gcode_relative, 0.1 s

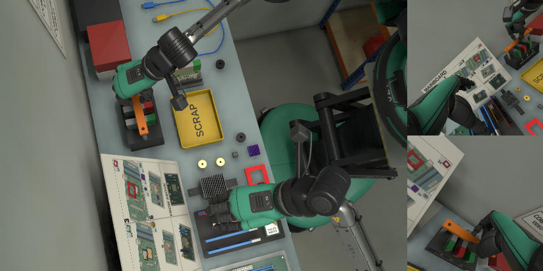R 679 -85 155, 1 0 -100, 99 10 1, 6, tips 15 30 125, 16 60 126, 6 44 67, -10 40 59, -21 40 53. L 483 185 247, 0 0 -100, -100 0 0, 96, tips 15 12 123, 21 -106 124, 4 -106 125, -12 -107 122, -28 -104 102. Base. Camera 612 240 1026, -9 -25 -96, -99 14 6

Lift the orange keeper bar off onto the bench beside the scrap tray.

T1 G91 G1 X-15.3 Y-1.4 Z2.1 A0.0 B0.0 C0.0 S0.0
T1 M100 (little) -0.2 0.6 -1.2
